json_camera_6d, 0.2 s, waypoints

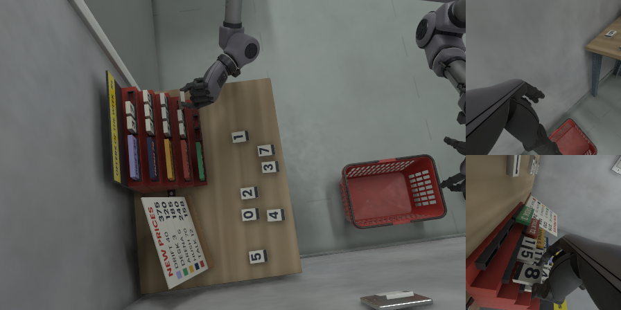R -138 -168 1050, -96 23 19, 11 87 -48, 18, tips 15 22 124, 22 65 125, 5 45 63, -12 42 56, -28 40 51. L 552 20 931, -6 4 100, 3 -100 4, 96, tips 15 12 123, 26 -105 124, 5 -106 125, -16 -106 122, -40 -102 103. Base. Camera 1101, 0 -22 -98
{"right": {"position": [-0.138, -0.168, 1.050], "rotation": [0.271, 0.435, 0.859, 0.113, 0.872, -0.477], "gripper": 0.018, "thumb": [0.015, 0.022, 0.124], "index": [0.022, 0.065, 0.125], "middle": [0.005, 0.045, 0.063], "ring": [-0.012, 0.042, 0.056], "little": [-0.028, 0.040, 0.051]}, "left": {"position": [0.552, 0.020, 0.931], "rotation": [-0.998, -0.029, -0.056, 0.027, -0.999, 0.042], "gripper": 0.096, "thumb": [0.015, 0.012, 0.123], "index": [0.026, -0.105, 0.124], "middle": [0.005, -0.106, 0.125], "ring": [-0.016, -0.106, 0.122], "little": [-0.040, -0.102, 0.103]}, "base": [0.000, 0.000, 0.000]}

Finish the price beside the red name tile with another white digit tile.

{"right": {"position": [-0.139, -0.168, 1.050], "rotation": [0.258, 0.439, 0.860, 0.112, 0.871, -0.478], "gripper": 0.003, "thumb": [0.017, 0.028, 0.123], "index": [0.021, 0.059, 0.123], "middle": [0.005, 0.045, 0.063], "ring": [-0.012, 0.043, 0.056], "little": [-0.027, 0.040, 0.051]}, "left": {"position": [0.552, 0.020, 0.931], "rotation": [-0.998, -0.029, -0.056, 0.027, -0.999, 0.042], "gripper": 0.096, "thumb": [0.015, 0.012, 0.123], "index": [0.026, -0.105, 0.124], "middle": [0.005, -0.106, 0.125], "ring": [-0.016, -0.106, 0.122], "little": [-0.040, -0.102, 0.103]}, "base": [0.000, 0.000, 0.000]}
